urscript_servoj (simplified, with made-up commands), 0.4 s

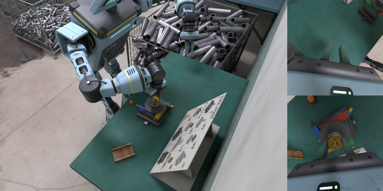R joints 110 35 -80 93 -94 98 -112, 539 -183 120, 0 0 -100, 21 98 0, 45. L joints 131 72 -110 119 -81 44 -9, 504 256 148, 40 -51 -76, -78 -62 0, 25. Torso joints 426. Base. Camera 922 -791 1003, -39 51 -76, 81 59 -1
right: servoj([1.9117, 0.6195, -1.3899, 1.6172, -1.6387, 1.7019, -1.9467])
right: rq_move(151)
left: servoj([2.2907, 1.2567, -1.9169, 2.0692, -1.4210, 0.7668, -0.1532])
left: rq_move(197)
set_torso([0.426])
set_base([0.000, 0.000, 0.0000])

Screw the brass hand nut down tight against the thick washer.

right: servoj([1.8967, 0.6132, -1.3684, 1.6067, -1.6444, 1.7145, -1.0562])
right: rq_move(173)
left: servoj([2.2905, 1.2564, -1.9169, 2.0680, -1.4199, 0.7666, -0.1546])
set_base([0.000, 0.000, -0.0001])
